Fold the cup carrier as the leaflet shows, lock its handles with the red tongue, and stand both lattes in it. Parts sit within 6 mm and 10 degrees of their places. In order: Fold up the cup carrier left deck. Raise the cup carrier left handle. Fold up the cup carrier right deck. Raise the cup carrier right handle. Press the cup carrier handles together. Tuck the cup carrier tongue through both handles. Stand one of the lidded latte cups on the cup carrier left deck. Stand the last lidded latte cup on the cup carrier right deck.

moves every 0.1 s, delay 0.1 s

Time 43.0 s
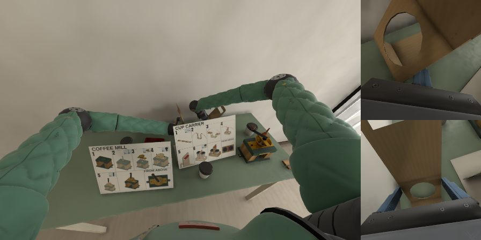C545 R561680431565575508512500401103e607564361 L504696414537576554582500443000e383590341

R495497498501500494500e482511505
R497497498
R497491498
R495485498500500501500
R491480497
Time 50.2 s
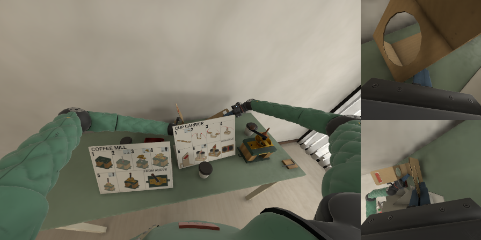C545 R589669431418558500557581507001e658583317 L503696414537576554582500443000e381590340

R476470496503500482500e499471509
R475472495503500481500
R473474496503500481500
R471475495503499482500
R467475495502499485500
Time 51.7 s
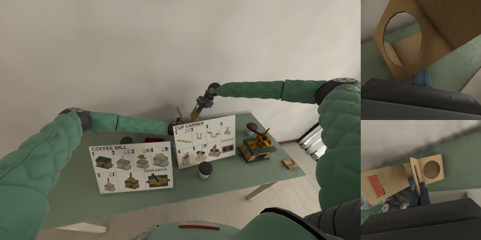C545 R529652424459591506591540512002e642559340 L503696414537575554582500443000e382590341

R476543494
R485538496
R493530496
R506515498
R518503500
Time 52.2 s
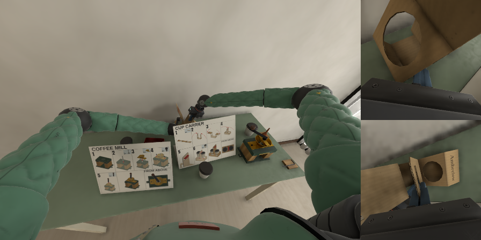C545 R518672422458591506590541512001e632569347 L504696414537575554582500443000e383590340

R528499502e506504495
R534500502e509503493
R530501502e507505494
R523500501e503506497
R509488500e499499501
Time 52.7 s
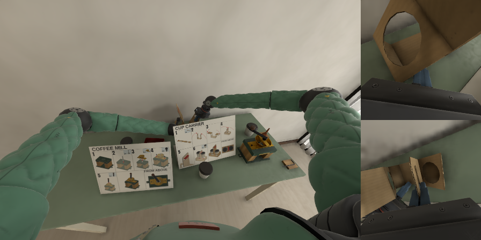C545 R531674424458590506590541512001e638569342 L504696414537575554582500443000e383590341

R499476498499500498500
R493466497500500495500
R492461497500499492500
R493462498501499488500
R495467498502499486540
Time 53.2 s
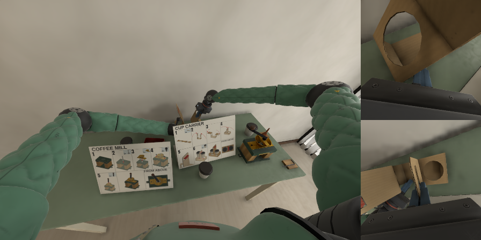C545 R531661424464593506593536512002e639561342 L504696414537575554582500443000e382590341

R497474498501500487540
R498480499501500489540e482484514
R499488499501499494540e487491509
R499495499500500498540
R500499499500500500540
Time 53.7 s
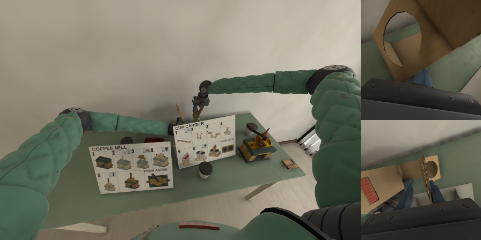C545 R530649424483598508598516513041e635550346 L504696414537575554582500443000e383590341

R499499499500500500540
R499498499500500500528
hold
hold
hold
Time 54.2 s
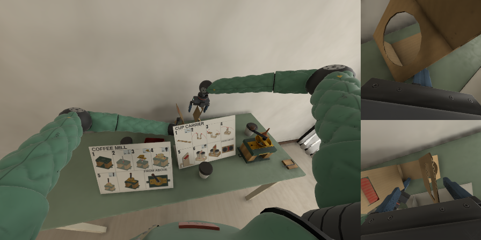C545 R530649424483598508598516512110e634550346 L504696414537575554582500443000e383590341

R498499495504497500500
R498499492507495499500
R497498490510493499500
R496497488513491500500
R496497486515490500500
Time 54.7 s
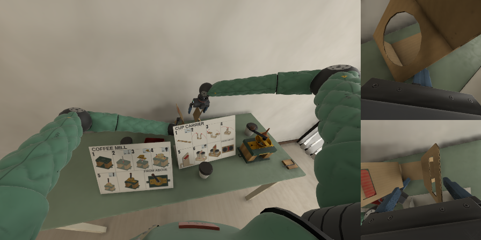C545 R529649421483597518597513522110e636549345 L504696414537575554582500443000e383590341

R495497486515490499500
R494498486514490499500e504502497
R491499486513491500500
R486498488511493500500
R482499489508495500500
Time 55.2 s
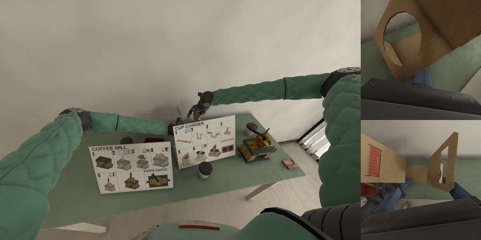C545 R526648414479589540591503542110e642550340 L504696414537575554582500443000e383590341

R475499492505497500500
R471499493e476504518
R470499495501500500500
R473499496501502500500
R478500498500506500500
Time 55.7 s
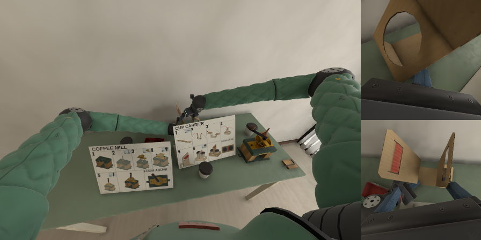C545 R512648411478587545589500545110e635552346 L504696414537575554582500443000e383590341

R483499501500510500500
R490499504500514500500e477505514
R495499505500516500500
R502499506499514499500
R510501506498512499500
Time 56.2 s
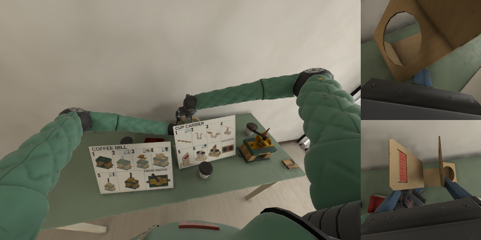C545 R506649413488587548597500523110e626555352 L504696414537575554582500443000e383590341

R517502505498508499500
R521503504497504499460
R519503503497502499460e505501497 L497499495499501500500
R514503502497501500460e503501498 L494495490498501500500
R508504500498500500460e500502500 L488490483495502499500
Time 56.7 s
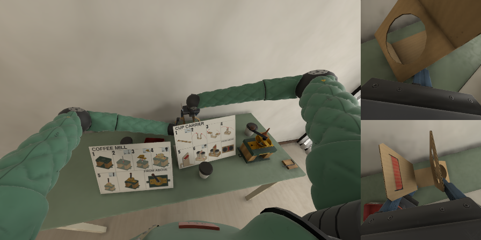C545 R515651416494589544599500513085e628556350 L503696413538576553582499443000e382590341

R503506498500500500460 L483486478493504498500
R499508498500500499490 L479481474489504498500
R499510499500500499490 L478474474486502498500e495443509
R500513499500500500480 L479466479484499499500e501432511
R501515498 L480458483483496501500e499442506
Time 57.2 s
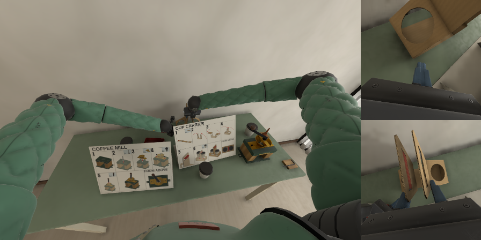C545 R518656416495590543599500513045e630557350 L494686401542583536579486441000e374573341

R500512498e494506504 L483455488483494502500e497453501
R499508499e493508504 L484453491483493501540
R499504499 L485460495484493497540
L486462500485493494540
L488472503488493491540
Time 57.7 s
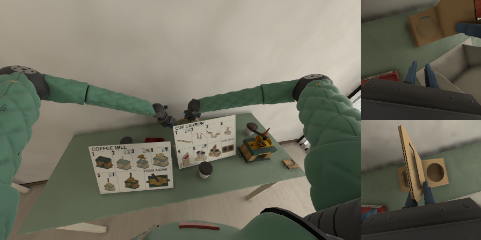C545 R518661416495590543599500512014e628560350 L484663397540590515585470457031e368547339

L490476508490492488540
L490479509490491486530
L491480510491492486500
L492481511491492485500
L495482510491492485500
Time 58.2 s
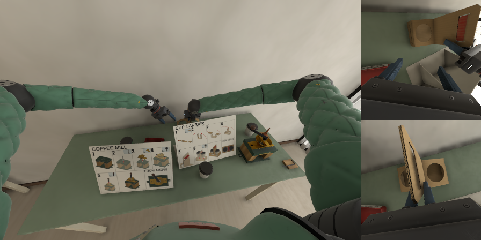C545 R518661416495590543599500512014e629560350 L480651403558581505580444479090e355554331

L502485512493492485500
L512487514495492484500
L522492515497492484500
L531495517498491483500
L537497518499492483500
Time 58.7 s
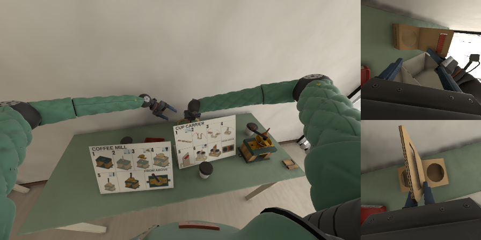C545 R518661416495590543599500512014e629560350 L486645411578562507562422497090e351571326

L540498518500492483500
L538498516500492483500
L535499515500492484500
L529499513500493487500
L522498509501495490500
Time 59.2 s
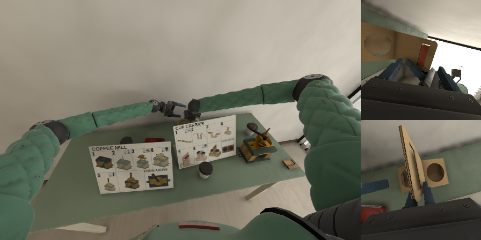C545 R518661416495590543599500512014e629560350 L506645420592536518535407506090e362595327

L512497504
L504498500500499498500
hold
hold
hold
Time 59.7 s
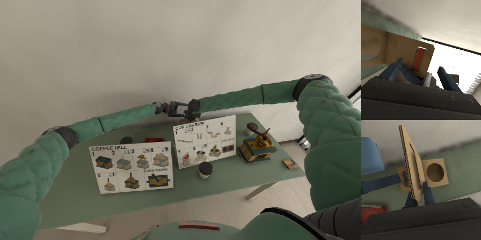C545 R518661416495590543599500512014e629560350 L510645422593530521529405507090e367604326

hold
L500498498
L501497498501500500500
hold
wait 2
Le506497505
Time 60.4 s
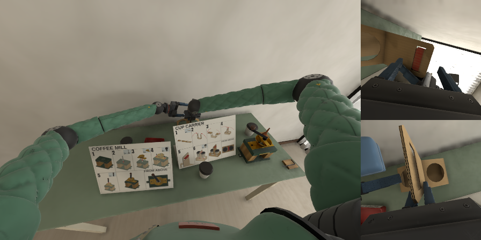C545 R518661416495590543599500512014e629560350 L511645422593530522529404507090e367604326

Le505486510
Le505480512
Le506480512
Le507481512
Le508482512
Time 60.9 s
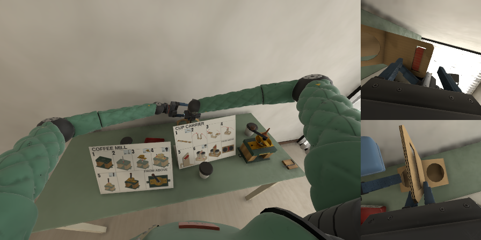C545 R518662416495590543599500512014e629560350 L511645422593529522529404507090e366595330

Le508481512
Le509481512
Le510481512
Le510481511
Le511482511
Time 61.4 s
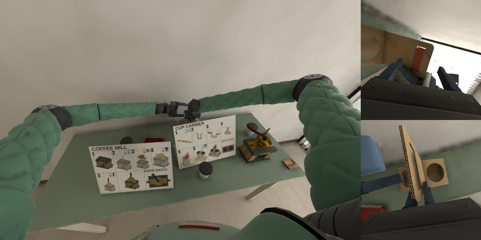C545 R518662416495590543599500512014e629560350 L511645422593529522529404507090e367582335

Le512482511
Le513482511
Le514481511
Le516481512
Le517480512
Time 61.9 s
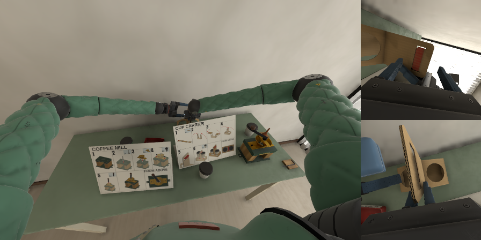C545 R518662416495590543599500512014e629560350 L511645422593529522529404507090e370571339

Le518480512
Le521477513
Le524476514
Le524477513
Le525478513
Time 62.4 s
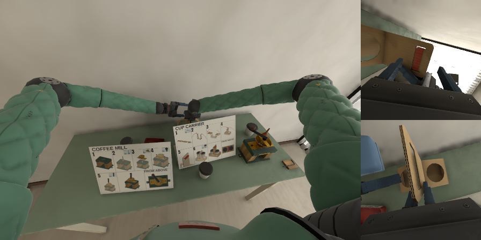C545 R518662416495590543599500512014e628560350 L510645422593529522529404507090e376558343

hold
hold
hold
hold
L500499503500496500500
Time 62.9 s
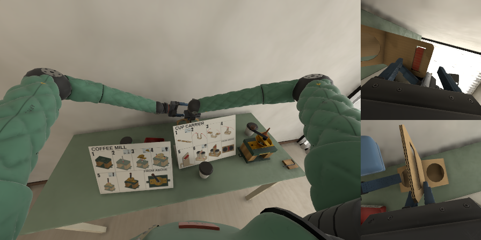C545 R518661416495590543599500512014e628560350 L510644422593530522529404507090e380551345

R499498498 L502501508500492499500e503518501
L505503511500490499500e501527499
R499498498501500500500 L507503512500489500500
R499499497 L507506510500490500500
L507508508500492500500
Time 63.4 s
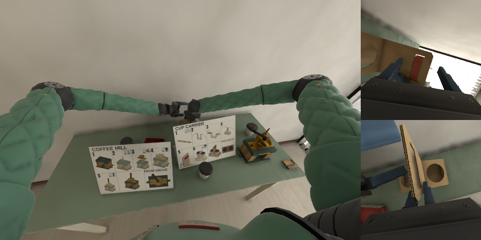C545 R517662415495590544599500512014e628560350 L513647428589530536527404511090e377562343

L506510505500495500500
R500500499 L504512502501497499500
R500501499 L503513500501498499500
R499503499 L501515498
R499505498 L500514497
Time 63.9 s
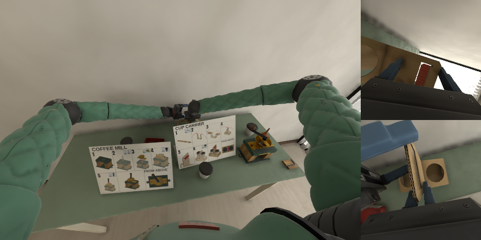C545 R518663415495590544599500512014e628561350 L516654431586529542526404513090e377579340

R499507498 L500513498
R499508499 L500511498
R499509499 L500508498
R499508498
R499506498 L500500498
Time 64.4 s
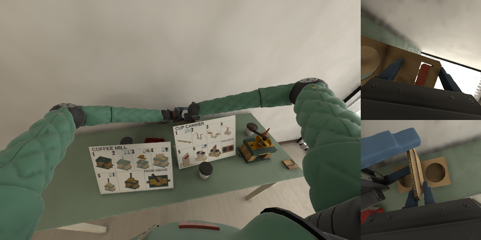C545 R517668415495590544599500512014e628564350 L516660430586529542526404513090e378584340

hold
R499500499
R499499499500500500486
hold
R500498499
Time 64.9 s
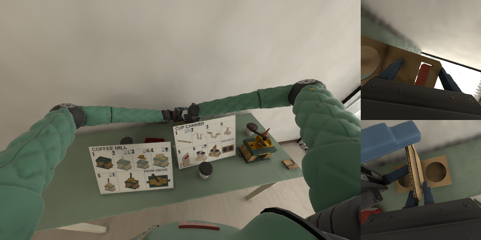C545 R517670415495590544599500512004e627565350 L516661430586529542526404513090e379584340

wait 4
L499499498
L498499497
hold
hold
hold
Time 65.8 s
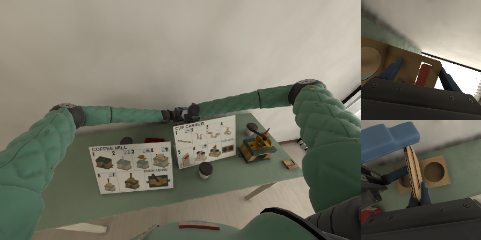C545 R517670415495590544599500513004e627565350 L516661430586529542526404513090e378584340

L498494497500500499500e508489507
L496488496501501497500e504489505
L494483494502503495500e503487505
L494481491503505494500e504482506
L495480489503507493500e507479508
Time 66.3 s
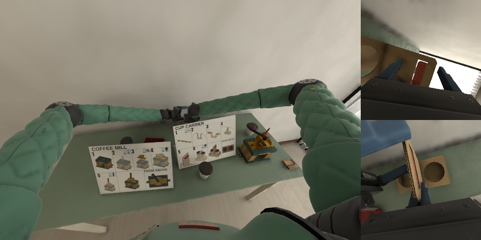C545 R518669415494590544599500512004e627565350 L514656429588525541522403511090e376581340

L496482486503509492470e508480508
L499488484503511492500e513486509
L501493485503511492500e516493509
L502497487502510493500
L503499489502507495500
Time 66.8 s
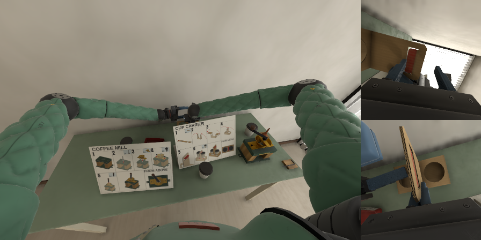C545 R518669415494590544599500512004e628565350 L513649423596510526509400503061e377573342

L502499494501504497500
L500499497
L499498498
hold
hold
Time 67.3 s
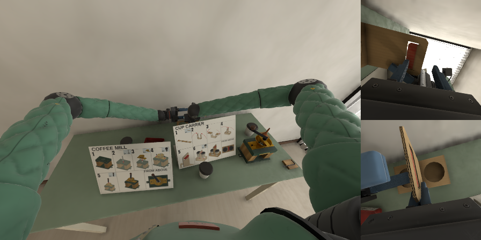C545 R518669415495590544599500512004e627565350 L514649420598505519505400501060e379573343

L502498499
L504498499501500499500
L506499500501500497500
L506499500501499496500
L506498499502499494500
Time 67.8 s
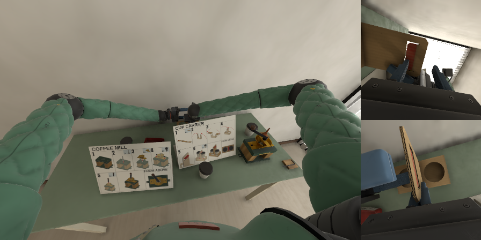C545 R518669415494590544599500512004e628565350 L516649420598503519503400501060e381575343

L505497499502500491500
L504495499503500488500
L504494499503500486500e517530499
L503493498503500485500e519530499
L502491498504500484500
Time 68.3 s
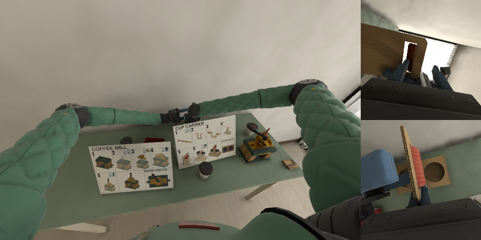C545 R518669415495590544599500512004e628565350 L518649420597485519486401497060e383586341

L501492498503500486500
L500493499502500489500
L500494498501500493500
hold
L499499499
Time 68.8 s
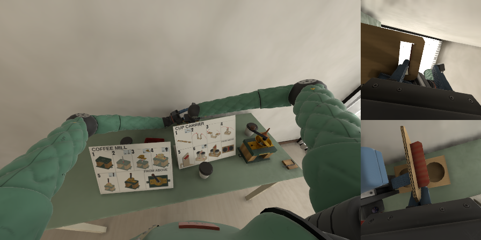C545 R518669415495590544599500512004e627565350 L518647420592465518466406493061e386597339

L497503499500500501500
L494505498
L491506497500500501500
L488505496500500502500
L485503496499500504500e496494501
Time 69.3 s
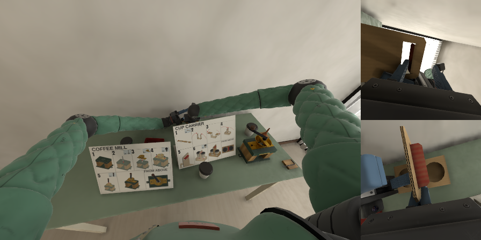C545 R517669415494590544599500513004e627565350 L516649420592466518467406493060e385598338

L482501496498500508500e490482502
L481499497498500511500e489478503
L483498498498500511500e491477503
L487499497498500510500
L493498498499500506500
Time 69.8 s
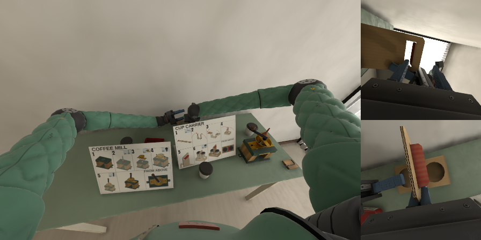C545 R518669415495590544599500512004e628565350 L508650419596481519481402496060e377588338

hold
hold
hold
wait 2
L499497499
hold
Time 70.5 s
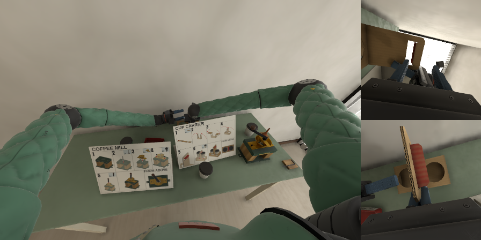C545 R518669415494590544599500512004e628565350 L506650419597486519487401497060e375584338

hold
hold
R499498499500500500540 L489496495500502502500
R499498499500500500540 L479491491499504504500
R499498498500500500540 L474485485499506506500e489470501
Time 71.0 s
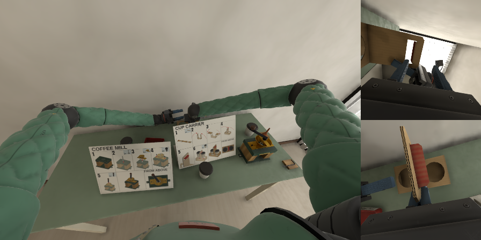C545 R517669415494590544599500512013e627565350 L503649418598488518489401498060e373583338

R499499498500500500540 L476480477499508507500e491461503
R500499499500500500526 L480473471499511509500e491453502
R500498499 L487469466499513511500e490455499
L492467464498513512500e489459496
R499498498 L495465462498514513500e492458496
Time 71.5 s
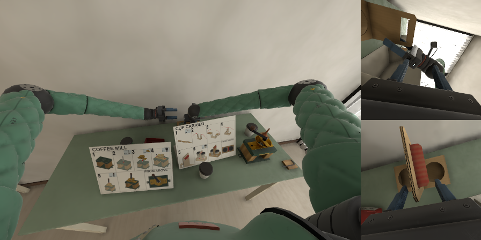C545 R518670415494590543599500512070e628565350 L493637404600505500505400500060e363561336

R499492498 L496465461499514513500e495458496
R500485498 L496466462499514513540e498459496
R500478496500500499500e498490502 L496468464499513514540e499461495
R501474493e499487502 L497474468500511514540e507459499
R503467493500499498500e501483500 L497480475502509515529e512460501
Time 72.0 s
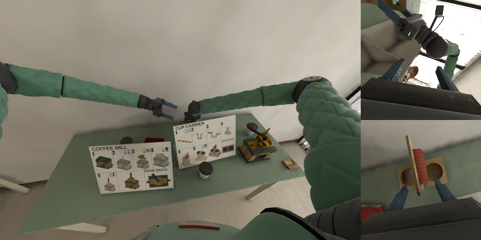C545 R518662414495590544599500513070e629562350 L491619385593529477529404498091e356536331

R506466491499499497500e502483499 L499486481503508515500e513468502
R504477494 L500493489502505510500e505493502
Le496516501
L498500499e491528500
Le491530500
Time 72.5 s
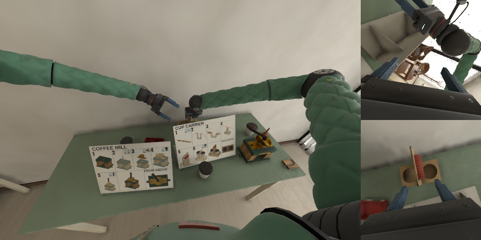C545 R519652412497590543599497514070e631554349 L490614379584545471545411492110e356524329

Le491529499
Le492531499
Le493532499
Le494532499
Le495532499
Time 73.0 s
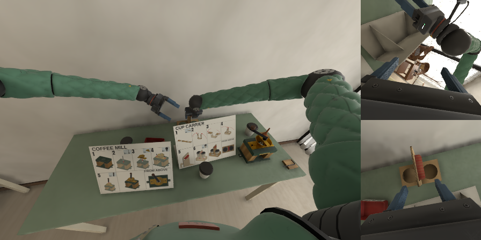C545 R520651412497590543599497513070e632554348 L490614379584545470545411492110e350537326

Le495532498
R499499499e495505503 L499499499e496534498
Re494503504 Le498535498
Le497533497
Le500534498
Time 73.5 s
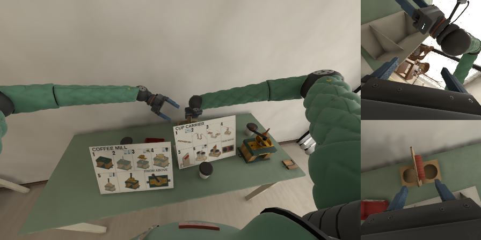C545 R520652412497590543599497513070e632554348 L490615379584545470545411492110e346552323

Le501533498
Le501533497
Le502535497
Le503533497
Le504533497
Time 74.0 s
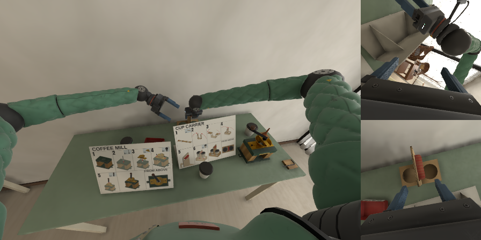C545 R520652412497590543599497513070e632555348 L490615379584545470545411492110e343568320

Le505533497
Le506535496
R501496498500500499540 Le507531497
R508486497500500498500 L500498494502501506500e507509504
R517473495500499497500 L499496490505503513500
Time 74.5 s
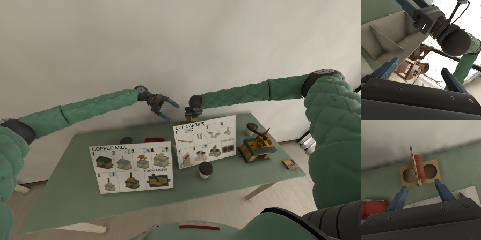C545 R520651412498590543599496514080e632554348 L490615379584546470546411492110e344583317

R528470497501499497500 L499494488506504516500
R536476501502499497500e521488485 L499495488505505517500e505484510
R541482505502499498500e523490482 L499495488505504517500e510467516
R543485508503499498500e525494479 L498496489505504517500e510458517
R544486509504498498500e524496478 L497494490506505517500
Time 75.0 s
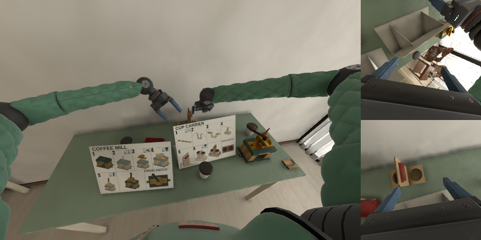C545 R538638413501589545598491515110e645547339 L489613373564572472569431479110e346569322

R545487508503499498500e524498477 L497496489506505517500
R545487507503499499500e524499475 L498495488506504517500
R545489505e524500474 L500497486506503516500
R546493502501500500500e522503474 L504502485507503516500
R545495500e521503474 L509507483509502515500
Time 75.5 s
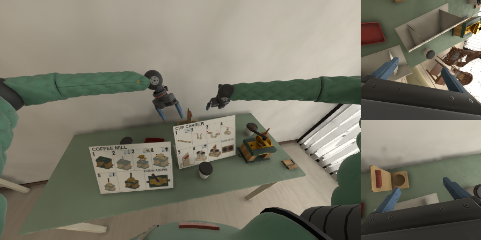C545 R563633416501587549598489517110e660546321 L488612367536590477584458467110e352550329

R547499499500501501500e520505473 L514513481511501515500
R547499499499501502500e518502474 L518514480512501514500
R546501498498501502500 L520517479512501513500
R545501497499501503500 L520517479512501513500
R545501497499502503500 L520517478512501513500
